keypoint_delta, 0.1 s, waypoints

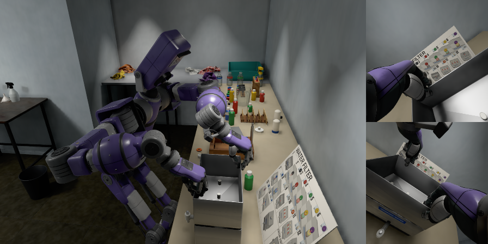R 15 562 651, 7 100 2, 98 -7 -16, 0, tips 15 40 124, 24 52 125, 6 52 125, -10 43 56. L 186 550 774, 7 100 3, -99 7 16, 0, tips 16 -40 124, 26 -51 125, 8 -53 124, -10 -43 56. Base. Camera 818, -2 43 90, 100 4 0

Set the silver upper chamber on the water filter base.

R501502501499499499499499499t504525488i497489495m499489494r500499500 L500502500499499500499499500t505474488i493517491m498510495r500500500 B500500500
